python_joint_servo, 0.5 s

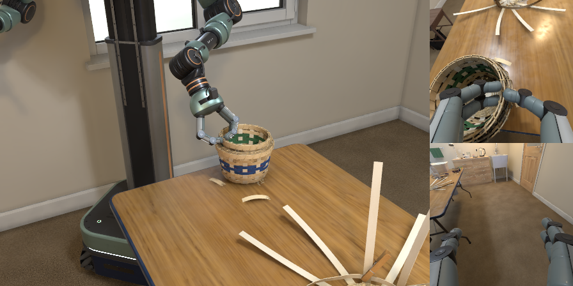R joints -17 29 108 67 -32 46, 515 -254 219, 78 45 -43, 50 -87 -1, 126, tips 0 -75 146, 12 74 147, -12 74 147. L joints -14 33 97 -7 -66 149, 426 535 115, 35 55 -76, 72 -67 -16, 2, tips 0 11 129, 12 -7 130, -12 -8 130. Torso joints 821. Camera 1407 856 652, -84 -30 -46, -32 95 -3
right.servo_j([-0.294, 0.508, 1.879, 1.167, -0.559, 0.808])
right.gripper.move(0.126)
right.move_thumb(0.000, -0.075, 0.146)
right.move_index(0.012, 0.074, 0.147)
right.move_middle(-0.012, 0.074, 0.147)
left.servo_j([-0.244, 0.571, 1.698, -0.127, -1.150, 2.599])
left.gripper.move(0.002)
left.move_thumb(0.000, 0.011, 0.129)
left.move_index(0.012, -0.007, 0.130)
left.move_middle(-0.012, -0.008, 0.130)
torso.move(0.821)

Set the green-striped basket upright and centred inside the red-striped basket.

left.servo_j([-0.240, 0.557, 1.676, -0.139, -1.130, 2.598])
left.gripper.move(0.000)
left.move_thumb(0.000, 0.012, 0.129)
left.move_index(0.012, -0.006, 0.130)
left.move_middle(-0.012, -0.007, 0.130)
